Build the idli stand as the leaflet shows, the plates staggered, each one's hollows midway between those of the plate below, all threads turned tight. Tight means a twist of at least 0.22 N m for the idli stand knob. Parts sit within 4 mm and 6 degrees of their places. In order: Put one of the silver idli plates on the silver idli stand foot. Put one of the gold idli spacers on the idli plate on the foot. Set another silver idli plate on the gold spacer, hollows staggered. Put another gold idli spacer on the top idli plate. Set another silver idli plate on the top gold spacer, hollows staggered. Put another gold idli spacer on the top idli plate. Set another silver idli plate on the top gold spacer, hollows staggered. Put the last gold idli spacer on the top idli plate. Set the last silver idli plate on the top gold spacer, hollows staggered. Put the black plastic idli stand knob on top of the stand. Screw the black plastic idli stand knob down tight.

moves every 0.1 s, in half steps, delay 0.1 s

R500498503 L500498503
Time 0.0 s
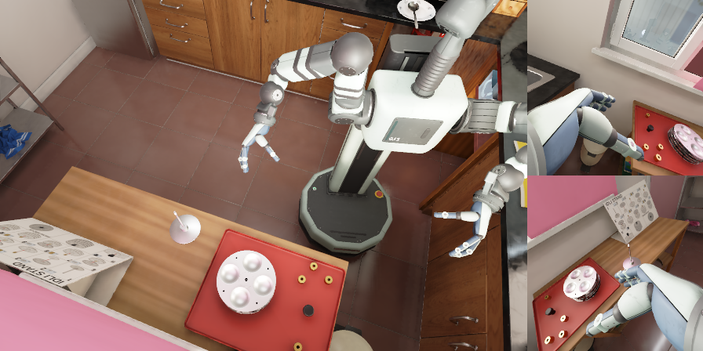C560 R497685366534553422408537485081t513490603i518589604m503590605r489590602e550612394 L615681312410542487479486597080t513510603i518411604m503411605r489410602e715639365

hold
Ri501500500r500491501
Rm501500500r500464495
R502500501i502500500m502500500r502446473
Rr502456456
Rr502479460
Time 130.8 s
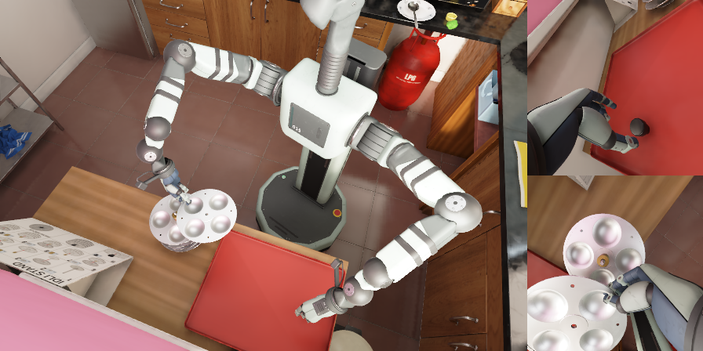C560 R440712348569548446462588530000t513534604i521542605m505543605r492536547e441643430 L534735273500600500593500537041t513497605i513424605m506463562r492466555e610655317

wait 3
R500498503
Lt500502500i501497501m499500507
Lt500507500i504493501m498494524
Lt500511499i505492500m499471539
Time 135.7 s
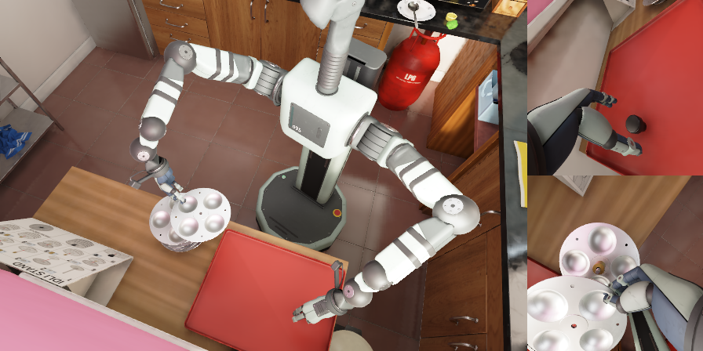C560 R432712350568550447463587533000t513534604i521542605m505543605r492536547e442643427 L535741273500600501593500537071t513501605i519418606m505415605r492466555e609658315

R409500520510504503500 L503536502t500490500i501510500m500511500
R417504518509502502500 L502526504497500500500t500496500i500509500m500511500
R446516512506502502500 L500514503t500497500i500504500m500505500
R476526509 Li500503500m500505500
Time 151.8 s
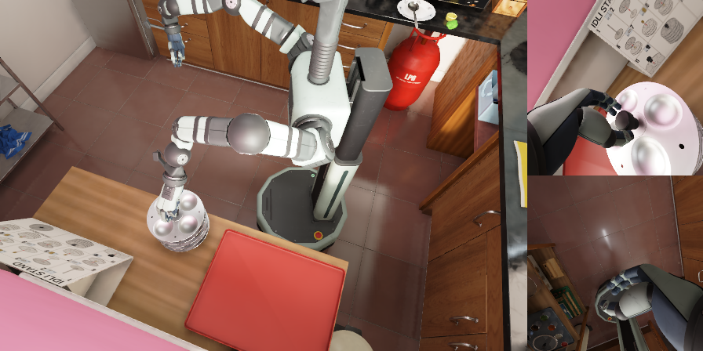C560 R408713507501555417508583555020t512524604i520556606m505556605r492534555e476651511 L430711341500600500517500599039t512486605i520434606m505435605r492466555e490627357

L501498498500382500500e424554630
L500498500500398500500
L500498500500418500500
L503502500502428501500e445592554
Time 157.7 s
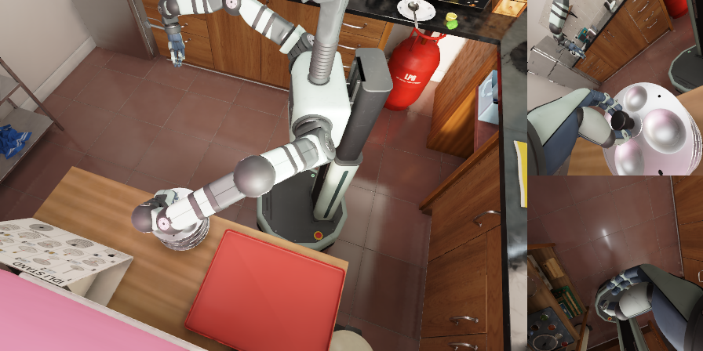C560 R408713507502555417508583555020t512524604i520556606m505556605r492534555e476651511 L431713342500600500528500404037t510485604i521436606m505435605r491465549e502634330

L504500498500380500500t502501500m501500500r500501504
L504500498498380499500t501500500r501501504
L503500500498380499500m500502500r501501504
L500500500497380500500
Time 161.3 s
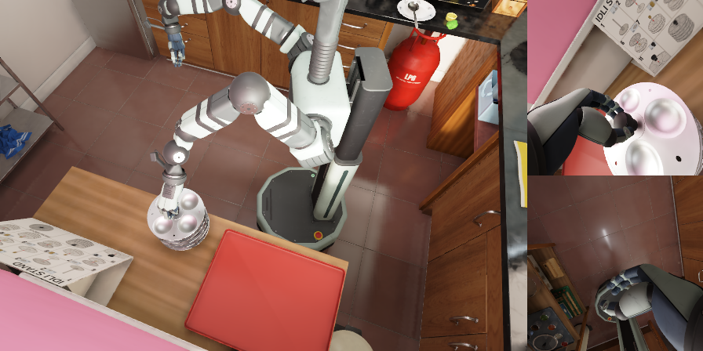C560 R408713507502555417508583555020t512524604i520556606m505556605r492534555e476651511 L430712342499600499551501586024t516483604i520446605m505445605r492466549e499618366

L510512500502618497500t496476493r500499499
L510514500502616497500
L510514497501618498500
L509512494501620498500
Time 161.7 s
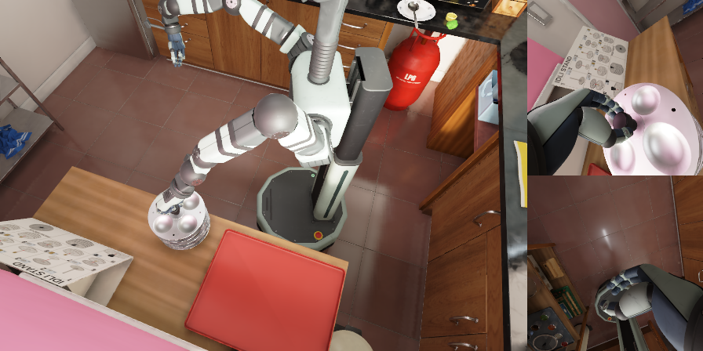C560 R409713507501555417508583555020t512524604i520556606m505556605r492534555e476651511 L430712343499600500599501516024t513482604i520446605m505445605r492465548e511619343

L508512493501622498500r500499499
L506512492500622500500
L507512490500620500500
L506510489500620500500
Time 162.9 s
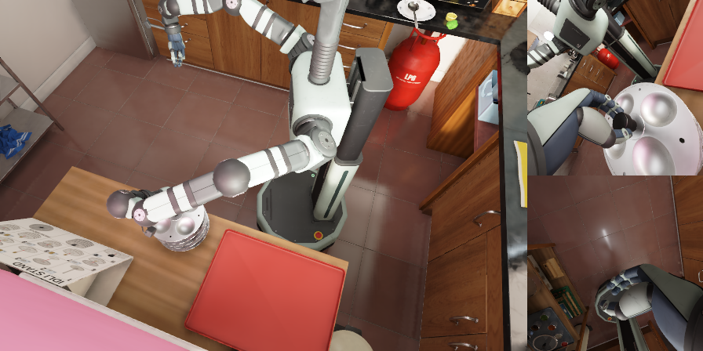C560 R408713507501555417508583555020t512524604i520556606m505556605r492534555e476651510 L431713342500600500422500437025t512483604i520446605m505445605r492464547e480655338

L500500497500454500500t500501500
L502500497500406500500t499501500i499500500m500499500
L504500498500384500500t499501500i499500500
L503500500498380499500t500503500i499498500m500498500
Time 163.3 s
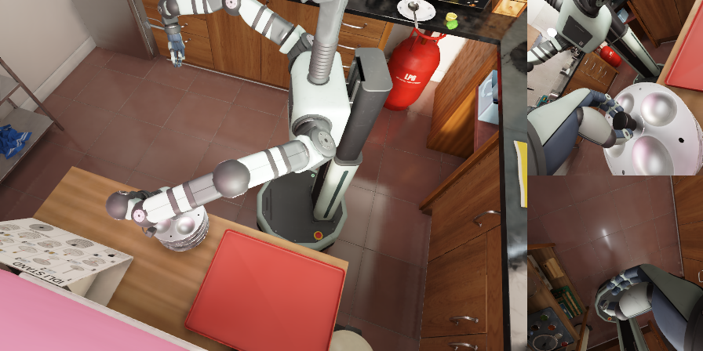C560 R408713507502555417508583555020t512524604i520556606m505556605r492534555e476651511 L430713342499600500454500411029t512484604i520444605m505441606r492464547e488648332

L503500500498378499500t500506500i499491499m500493499r500501502
L503500500500378500500t500503500i500490499m500492499r500501504
L504500501500380500500t500501500m500495499r500501504
L504500501500382500500t500499500i500498500m500499500r500501505e567444507
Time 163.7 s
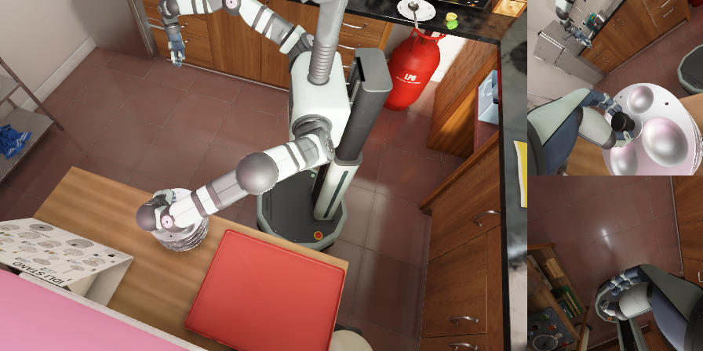C560 R408713507501555417508583555020t512524604i520556606m505556605r492534555e476651511 L430713342500600500542500409041t512488604i520435605m505435605r492465549e504632331

L503498500499382502500r500501505
L503498500497380500500i500501501
L503500500498380499500t500499500
L500500500498382499500
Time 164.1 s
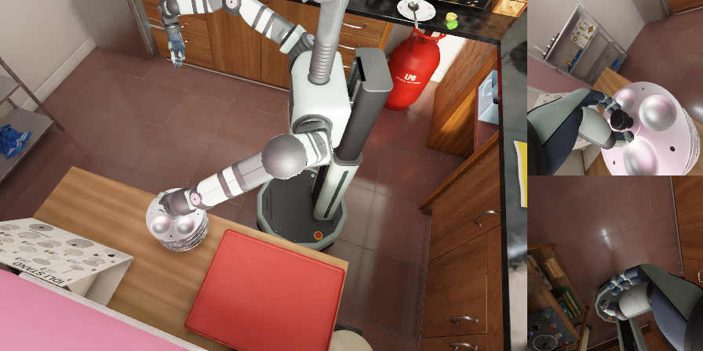C560 R409713506501555417508583555020t512524604i520556606m505556605r492534555e476651511 L431713342500600500594500465040t512488604i519434605m505434605r492466554e512624335

L500498500497384500500
L501498498497384500500
L501498498499382502500i500502499
L501498498499380502500
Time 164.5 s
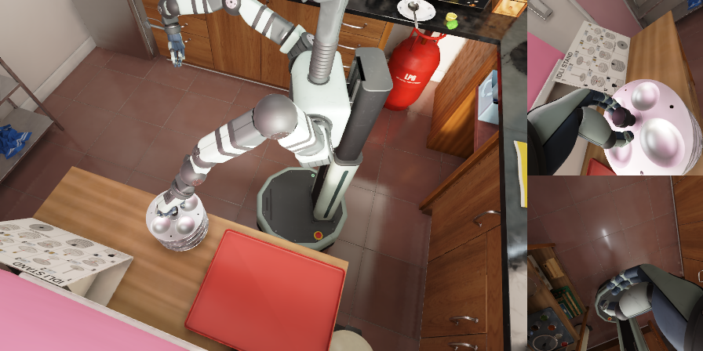C560 R408713507501555417508583555020t512524604i520556606m505556605r492534555e476651511 L431713342500600500587500550040t512487604i520434606m505435605r492466555e506617355

L500498500499380502500i500501500
L500498500500380500500i500499500
L503500500500380500500
L503500500500380500500t500499500i500501500m500501500
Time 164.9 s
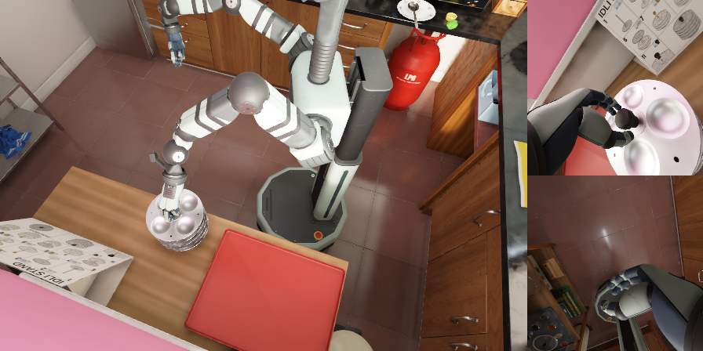C560 R408713507501555417508583555020t512524604i520556606m505556605r492534555e476651511 L431712342500600500505500600039t512487604i520435605m505435605r492466555e487626376

L501500498500388500500t500495500i500504500m500504500
L501500498500398500500m500505500
L502500501502422501500t501500500i500504500
L502500501502462501500t502501500i500504500m500504500
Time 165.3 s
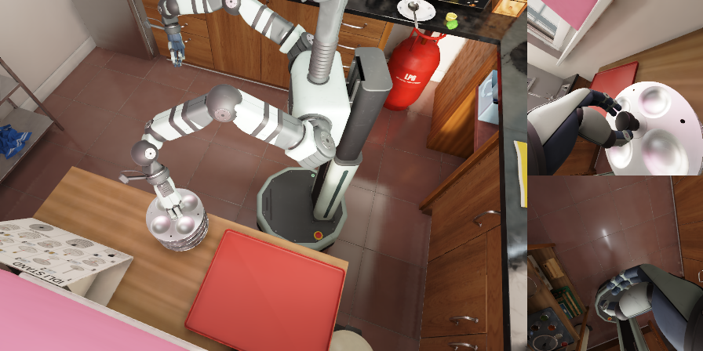C560 R408713507501555417508583555020t512524604i520556606m505556605r492534555e476651511 L430713342500600499431500572033t511485604i520438605m505439605r492466555e473645383

Li500504500m500504500
Li500504500m500504500
Li500504500m500504500
Li500504500m500504500
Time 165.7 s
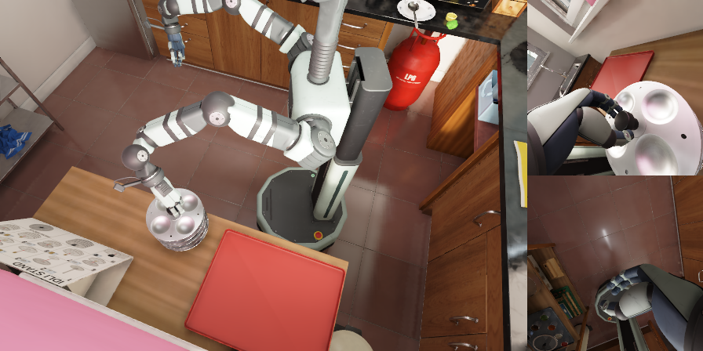C560 R409713507501555417508583555020t512524604i520556606m505556605r492534555e476651511 L430712342500600500425500566031t513486604i520443605m505443605r492466555e472647383

Li500499500m500504500
R504500495 Li500499500m500502500
R508498479500496507500 L503500500t501489499i499505499m500504499
R515498456499494514500 L503500500500508500500t501480496i499510497m500508496r500500498
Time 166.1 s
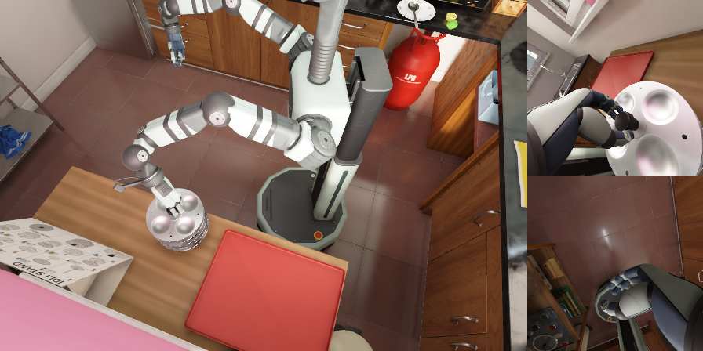C560 R409713506501555417508583555020t512524604i520556606m505556605r492534555e477650512 L430712342500600500425500566029t513486604i520443605m505445605r492466555e472647383

R521496438500490520500 L506502499500542500500t501482497e524456491
R525496426501488526500 L507504498500578500500t501482496i499511497m500509496r500500497
R527496416500486530500 L506506499500600500500
R529496407501486533500 L504508501500614500500t500478494i498511497m500509496r500500498
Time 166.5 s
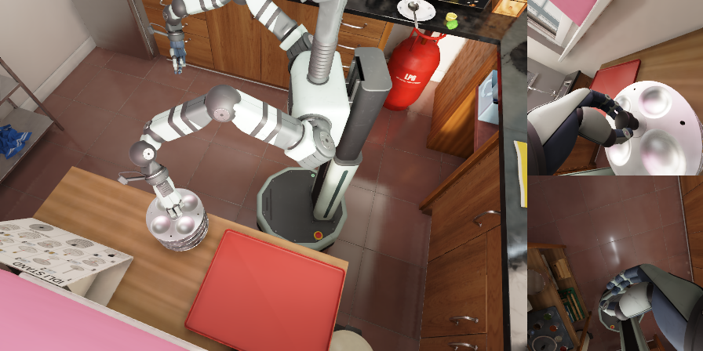C560 R412713492499556417490583555020t512523604i520556606m505556605r492534555e486643520 L430713342500600499456500590025t514483604i520444605m505446604r492466553e482632379

R528496404501484533500 L504510501501620498500t500476493i498513496m500510496r500500498
R530498403501484533500 L506512502501622498500t500474492i498515495m499512495r500500498
R530500403499484532500 L506512502501620498500t499475492r500500498
R530498403499484532500 L506514505502620497500r500500498
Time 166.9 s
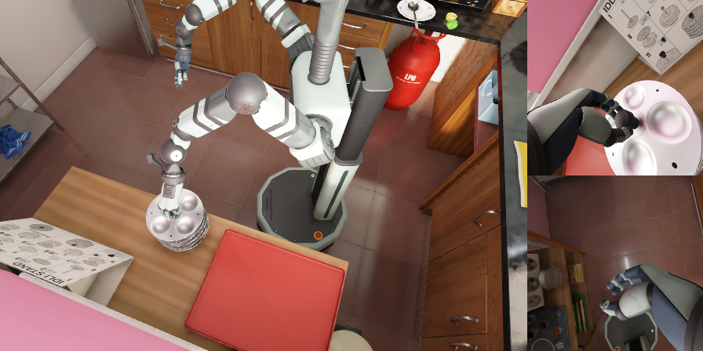C560 R418713472495556417463576553020t512523604i520556606m505556605r492534555e490641524 L430713342499600499541501591024t515481604i521443605m505445605r492466550e497619368

R528498404499486532500 L508514503502620497500r500499498
R527500406501486533500 L508514503502618497500
R529502407499484532500 L509514502502618497500
R529500407499484532500 L507514500502620497500
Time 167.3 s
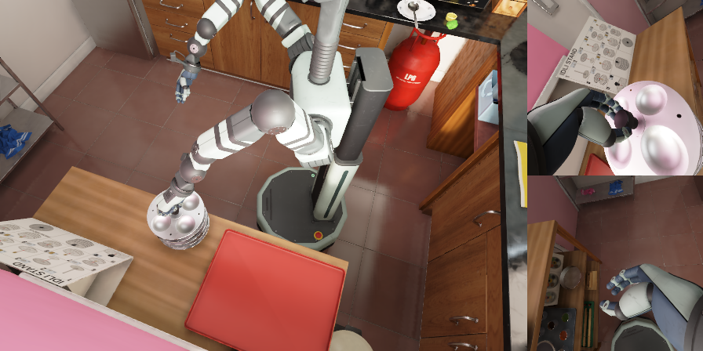C560 R423713451492555417440564548020t512523604i520556606m505556605r492534555e488640520 L430712342499600500596501527024t513481604i521443605m504445605r492465548e510619346

R529500407501484533500 L510514500501620498500t502477493m501514494r500499499
R529500407501484533500 L510514500501622498500
R528500411499484532500 L511512498500622497500
R526500415498484533500 L511512496500622497500
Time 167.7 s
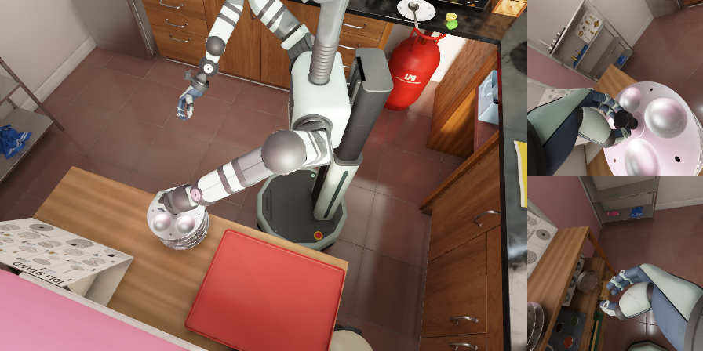C560 R428714433489554416423549541020t512523604i520556606m505556605r492534555e484639511 L430712343498600500587502451024t511481604i521443605m504445605r492465547e510626334

R524502421498484533500 L511512496500620497500
R524500423501486533500e471516441 L509512494500620497500
R522500427501486533500e474518441 L510510493498620499500t505477493i496516495
R520502433501484533500 L509510492498620499500
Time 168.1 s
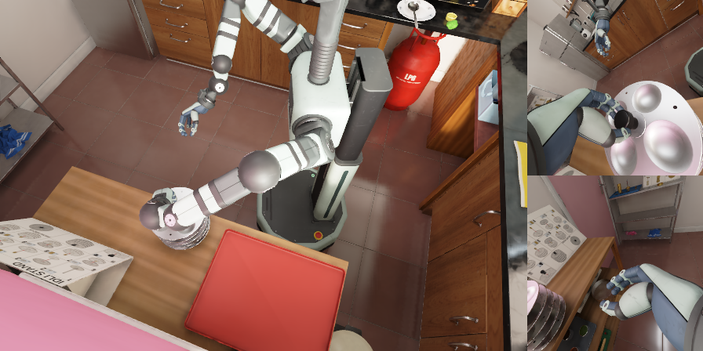C560 R432714414486551415409528531020t512523604i520556606m505556605r492534555e478640498 L430713343498600500516501401024t511481604i521443605m505445605r492464547e497639331

R517502436501484533500 L507510490497620498500e423578527
R517502440502484531500 L506510489497620498500e429566542
R515502446502484531500 L505508494498594496500t500487497i499509498m500507498
R511502451501484533500 L502504494498546496500t498500500i501500500m500499500
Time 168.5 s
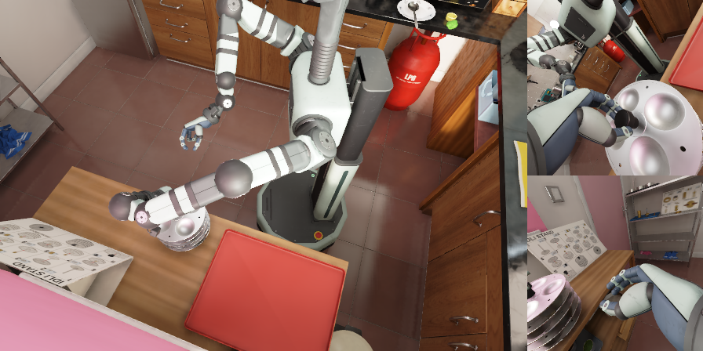C560 R436715400485549414402504520020t512523604i520556606m505556605r492534555e473644486 L430713343498600501433499426024t515481604i519443605m505445605r492464547e482653336

R512504454501484533500 L502500494498486499500t498500500
R510502456503484532500 L504500495498428499500t498501500i500500499m500499500
R510502463503484532500 L505500496498392499500t499501500i499500500m500499500
R508502469502484531500 L506500499498380499500t500501500i499500500
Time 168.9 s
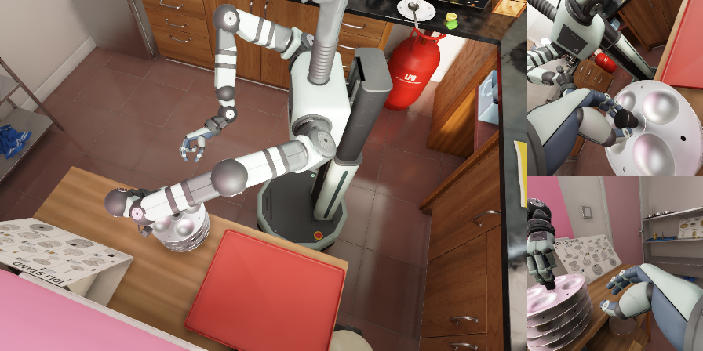C560 R438716388484547413403477505020t512523604i520556606m505556605r492534555e472647473 L430713342499600500444500417028t513482604i521440605m505443605r492464547e486650333

R506502475502484531500e509514434 L504500501500378500500t500505500i499496500m500496500
R504502478503484532500e503524445 L503500502500378500500t500506500i500494500m500492500r500501504
R503502482503484532500e499534454 L503500502500380500500i500495500m500493500
R501504486502484531500e494540464 L503500502498382499500t500501500r500501505
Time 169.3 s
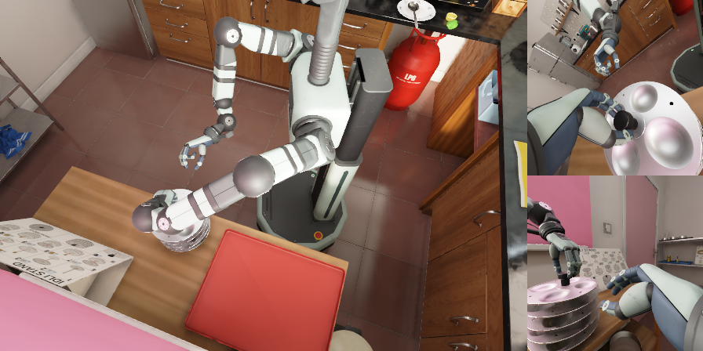C560 R438716382483546413411454493020t512523604i520556606m505556605r492534555e473651461 L430713342500600500532500405038t512487604i520436606m505437606r492465549e502634331

R498504489502484531500e492546474 L503500502498382499500t500499500r500501505
R500502490503484532500e489548484 L502500501498382499500
R500502490502484534500e485548497 L502500501497380500500
R500502490503484532500e486548502 L502498501497380500500
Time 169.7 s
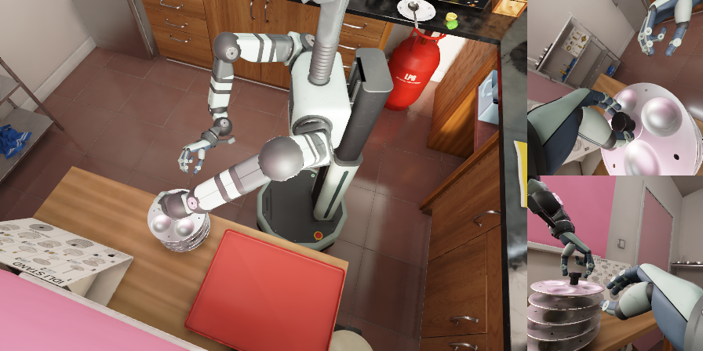C560 R438717379483545412427435480020t512523604i520556606m505556605r492534555e471660457 L431713342501600500594499465040t512487604i520435606m505435606r492466555e512623337

R499504492503484532500e486544509 L502496501499382502500r500500501
R499502492502484531500e486540512 L502496501499384502500
R499504492502484531500e490538507 L499498502497386500500
R500502490503484532500e491534508 L499498502498382499500
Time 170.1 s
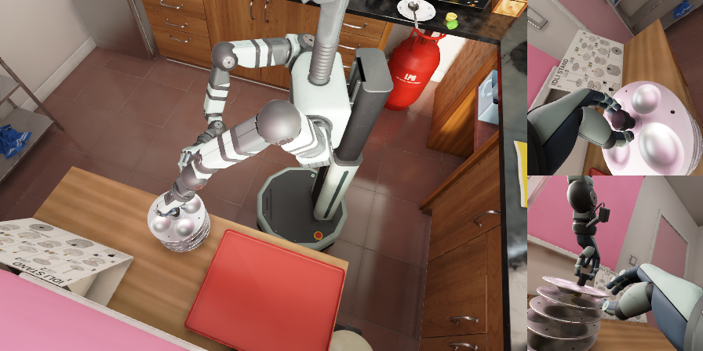C560 R438718376483544412445422472020t512523604i520556606m505556605r492534555e469667458 L431713342500600500591500541040t512487604i520435606m505434606r492466555e508617352

R501502488503484532500e492534511 L500498503500380500500
R500502490503484532500e491538516 L500498503499380502500
R501502488503484532500e493534512 L499500504500380500500m501500500
R500502490503484530500e494530511 L501500506500380500500
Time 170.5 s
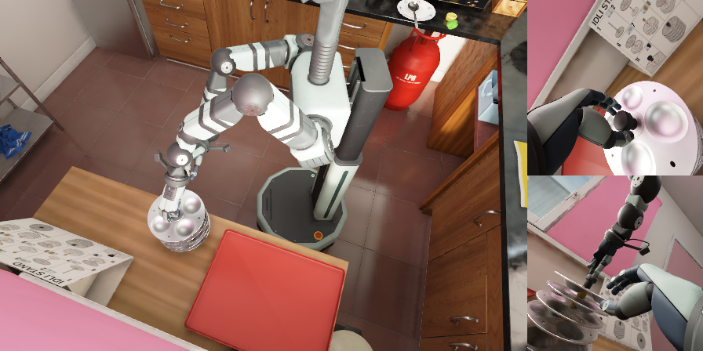C560 R437719374483543411469412463020t512523604i520556606m505556605r492534555e467675461 L431713341499600500527500596040t512487604i520435606m505434606r492466556e493622372

R502502491504486525500 L502500504501382498500t500497501i500504500m500504500
R501502496501492518500e498522503 L500500503501392498500t500495501i500506500m500506500
R502500497501494513500 L500502503500406500500t500495500
L500500507500444500500t500494500i500506500m500506500
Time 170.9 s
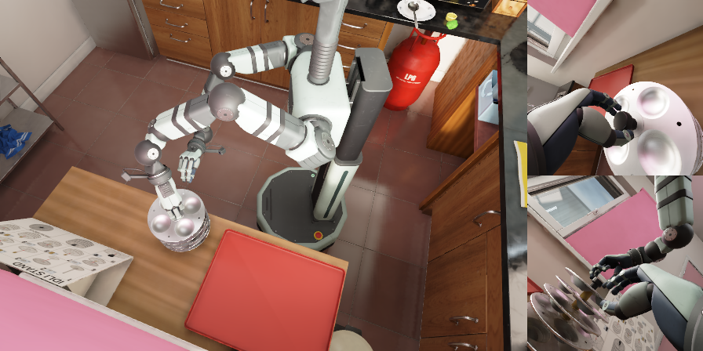C560 R437720372484542411491409459020t512523604i520556606m505556605r492534555e466680462 L431713341500600500436500577032t513484605i520439606m505439606r492466556e474644383

L502500507502482501500t500494500i500506500m500503500
L506498505502498501500t500495500i500501500m500502500
R503498502 L505500504t500495499i499504499m500504499
Lt501484495i499510497m500509496r500500498
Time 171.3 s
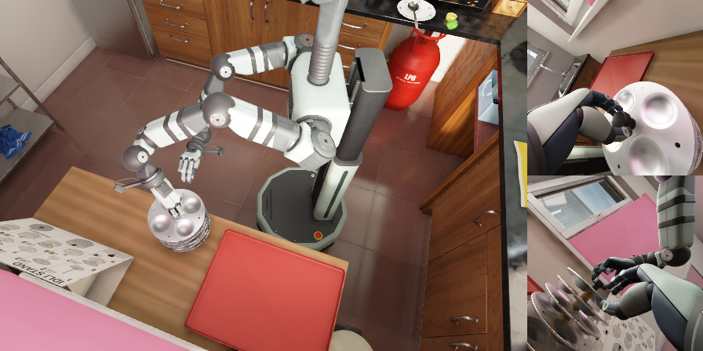C560 R437720371484542411493409458020t512523604i520556606m505556605r492534555e467680462 L430713342499600500424499565028t513480605i520441606m505439606r492466556e472647383

L504500505501508498500t502475491i498515495m499514494
L506500505500544497500t502473490i498517495m499516494r500500497e523454492
L505502506501582498500e547418480
L506504509502604501500t502473490r500500498
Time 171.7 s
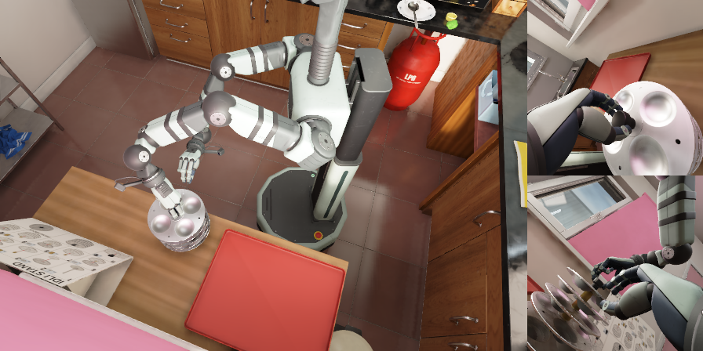C560 R436720372484542411492409458020t512523604i520556606m505556605r492534555e466680462 L430713342500600499439501579024t514478604i521442605m505441605r492466553e478637381

L504506508502616501500m500514495r500500498
L504508508501622498500t500473490r500500498
L504510508501624498500
L504510508503624500500r500500498
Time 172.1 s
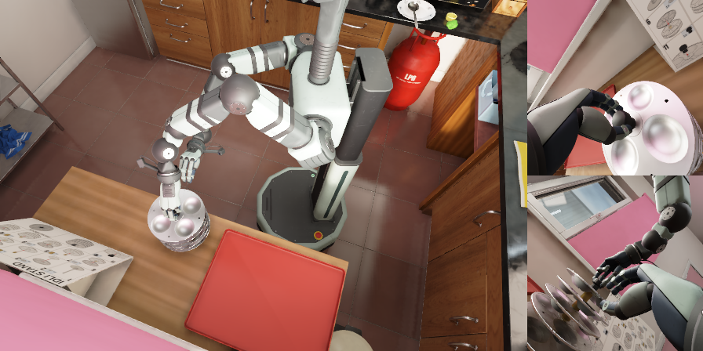C560 R437720372484542411493409459020t512523604i520556606m505556605r492534555e467680462 L430713342500600499507501600024t515478605i521442605m505441605r492466551e489625376

L504512508503624500500
L504512508503622500500
L504512508503620500500r500499498
L504512508503622500500
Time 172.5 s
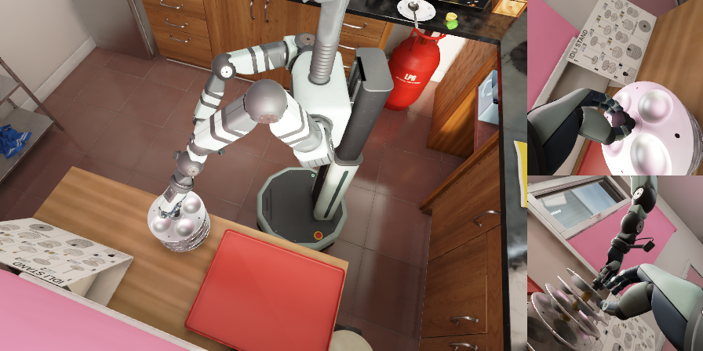C560 R437720372484542411493409458020t512523604i520556606m505556605r492534555e466681462 L431713342500600499588500548024t513479604i521443605m505441605r492466549e507617353

L503512510503622500500
L501512508502624501500
L501510508502624501500r499499499
L501510508503624502500
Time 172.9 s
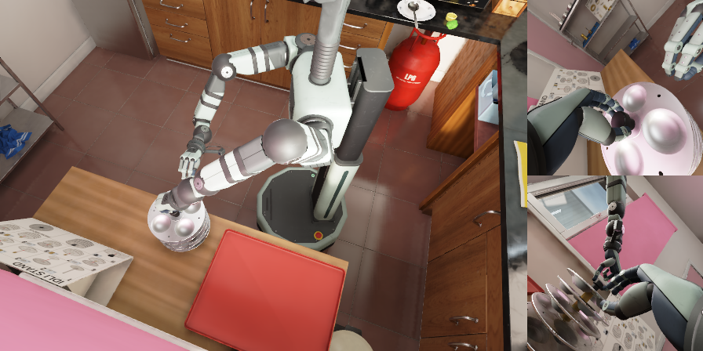C560 R437720371484542411493409458020t512523604i520556606m505556605r492534555e466681462 L431713342500600499596499473024t512480604i521444605m505441605r492465548e511623338

L500510507503622502500
L500510507502622501500t503471489i497512496m500512496r500499500
L500508507502622501500
L500508507504622501500
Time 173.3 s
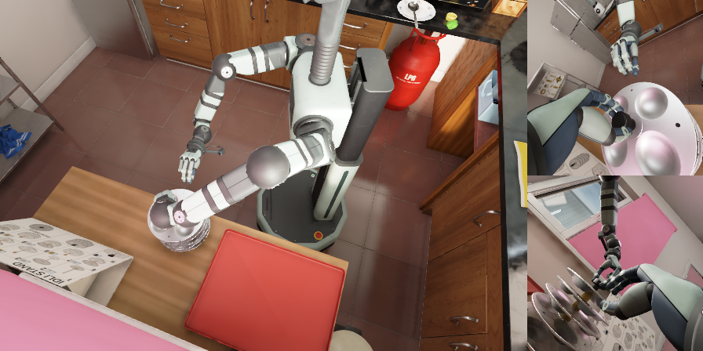C560 R437720371484542411493409458020t512523604i520556606m505556605r492534555e466681462 L431713342500600498528498404024t513481605i520444605m505443605r491464547e497638331

L498508506504624501500
L498508506502622501500e425576527
L500508507502622501500
L498504509504596501500t499486497i499508498m500507498
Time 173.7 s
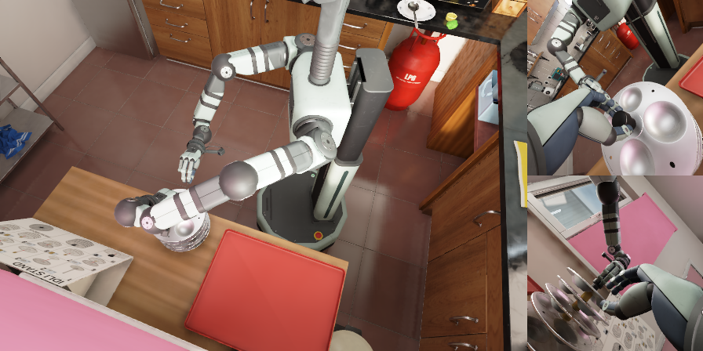C560 R437720371484542411493409458020t512523604i520556606m505556605r492534555e466681462 L431713342500600498451499413024t516480604i520443605m505442605r491464547e485650334

L498500509504548501500t500501500i500501500m500501500
L500498507503488502500i500501500m500500499
L501498506500428503500t498501500i499500500m500499500
L502498507500392503500t498501500i499500500
